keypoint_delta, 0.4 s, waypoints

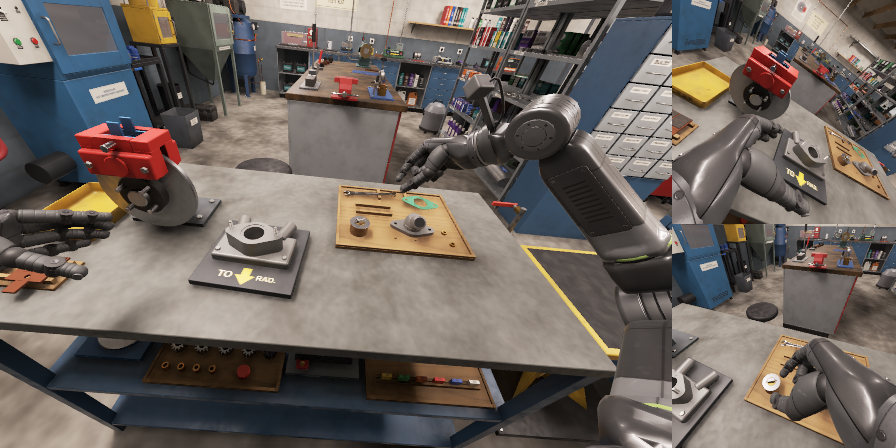R 159 230 441, -57 82 -1, -2 0 100, 14, tips 15 27 124, 15 67 125, 6 44 74, -10 40 66, -21 39 60. L -306 253 240, 86 37 36, 42 -9 -90, 96, tips 15 12 123, 21 -106 124, 4 -106 125, -13 -107 122, -28 -104 102. Base. Head -26 28. Camera 437, 6 62 78, 100 -9 0

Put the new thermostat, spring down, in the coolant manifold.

R431568582566519452530520451t500499500i500500500m499500500r500500500l500500500 L500500500500500499500500499 B500500500
